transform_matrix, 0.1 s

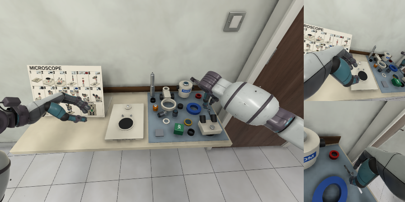R 797 -391 780, 0 0 -100, 50 -87 0, 17, tips 22 32 153, 23 84 155, 9 54 93. L 594 253 960, 11 -70 -70, -99 -15 0, 32, tips 21 -32 153, 33 -84 155, 9 -84 154. Base. Head -3 43. Camera 232 -4 1351, 73 -4 -68, -5 -100 0
right matrix: 0.865 0.501 0.001 0.797 0.501 -0.865 0.000 -0.391 0.000 0.001 -1.000 0.780; gripper: 0.017; thumb: 0.022 0.032 0.153; index: 0.023 0.084 0.155; middle: 0.009 0.054 0.093
left matrix: 0.106 -0.988 0.109 0.594 -0.696 -0.152 -0.702 0.253 0.710 -0.001 -0.704 0.960; gripper: 0.032; thumb: 0.021 -0.032 0.153; index: 0.033 -0.084 0.155; middle: 0.009 -0.084 0.154
base: 0.000 0.000 0.000
head: -0.052 0.747

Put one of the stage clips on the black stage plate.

right matrix: 0.865 0.501 0.004 0.797 0.501 -0.865 -0.001 -0.391 0.002 0.003 -1.000 0.769; index: 0.023 0.085 0.155; middle: 0.008 0.054 0.093
left matrix: 0.106 -0.988 0.109 0.595 -0.696 -0.152 -0.702 0.253 0.710 -0.001 -0.704 0.960
